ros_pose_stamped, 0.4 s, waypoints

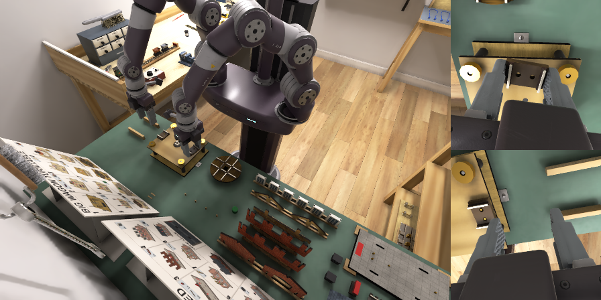R 359 -294 892, 0 0 -100, 0 -100 0, 54. L 361 -58 864, 0 1 -100, 99 -16 0, 45. Base. Camera 731 349 1508, -52 -36 -77, -58 82 1
right_pose: {position: {x: 0.3588, y: -0.2936, z: 0.8921}, orientation: {x: 1.000, y: 0.002, z: 0.002, w: 0.000}}
right_gripper: {position: 0.0542}
left_pose: {position: {x: 0.3614, y: -0.0579, z: 0.8637}, orientation: {x: -0.760, y: -0.650, z: -0.001, w: 0.004}}
left_gripper: {position: 0.0452}
base: {forward: 0.0000, left: 0.0000, turn_left: 0.000}

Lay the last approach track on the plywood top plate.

right_pose: {position: {x: 0.3590, y: -0.2942, z: 0.8921}, orientation: {x: 1.000, y: 0.002, z: 0.002, w: 0.000}}
left_pose: {position: {x: 0.3539, y: -0.0680, z: 0.8537}, orientation: {x: -0.705, y: -0.709, z: 0.000, w: 0.005}}
left_gripper: {position: 0.0342}
base: {forward: 0.0003, left: -0.0003, turn_left: -0.001}
